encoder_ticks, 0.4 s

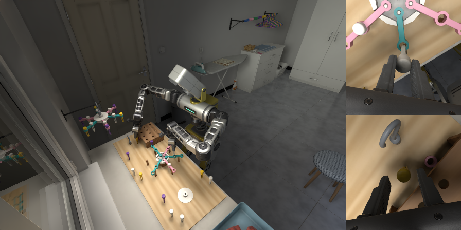R joints 104 72 -125 115 -110 69 -86, 404 -372 115, 17 -17 -97, -73 -69 0, 42. L joints 87 20 -92 120 86 -89 -137, 306 20 176, 0 0 -100, -84 -55 0, 22. Torso joints 454. Base. Camera 855 687 1113, -52 -62 -59, -74 67 -6
3232,2869,630,3352,796,2835,1072,42,3035,2278,1005,3415,3025,1033,493,22,454,0,0,2048

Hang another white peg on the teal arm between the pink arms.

3212,2858,625,3340,783,2815,1081,42,3004,2279,970,3409,2973,1055,495,14,454,0,0,2048
